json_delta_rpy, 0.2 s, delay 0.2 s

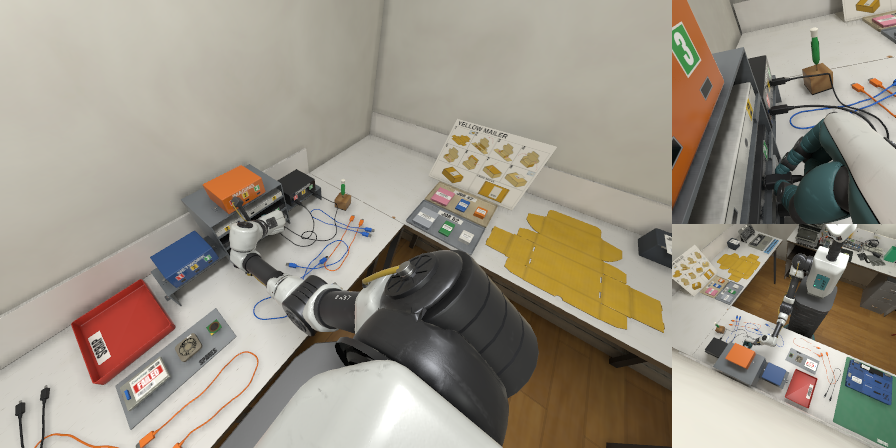R 616 -356 119, 69 -26 -68, -35 -94 1, 0, tips 11 44 121, 15 63 127, 7 45 63, -11 43 56, -22 42 51. Base. Head -50 48. Camera 40 -64 749, 43 -51 -74, -77 -64 0

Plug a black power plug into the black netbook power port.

{"arm": {"position": {"x": 0.1, "y": -1.1, "z": -0.1}, "thumb": {"thumb_x": 0.1, "thumb_y": -3.8, "thumb_z": 3.4}, "index": {"index_x": -1.9, "index_y": 3.7, "index_z": 6.9}, "little": {"little_x": -0.5, "little_y": 0.0, "little_z": -1.1}}}
